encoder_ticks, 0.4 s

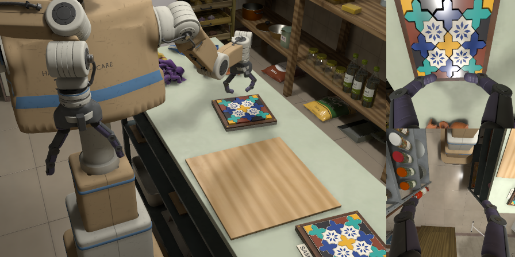R joints 130 -3 -111 72 -83 44 70, 400 -83 1239, 0 0 -100, 0 100 0, 126, tips 0 -74 146, 0 74 147. L joints -23 29 130 56 20 -93 -62, -260 650 877, -1 0 -100, -14 -99 0, 51, tips 0 33 132, 0 -34 135. Torso joints 632. Base. Camera 1169 -163 1843, -75 32 -58, 39 92 0
3523,2016,790,2862,1099,2551,2839,126,0,-74,146,0,74,147,1788,2378,3522,2690,2272,993,1347,51,0,33,132,0,-34,135,632,0,0,2048

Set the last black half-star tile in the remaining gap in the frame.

3523,2018,791,2863,1099,2550,2840,126,0,-74,146,0,74,147,1806,2449,3388,2724,2315,904,1437,68,0,43,142,0,-41,143,632,0,0,2048
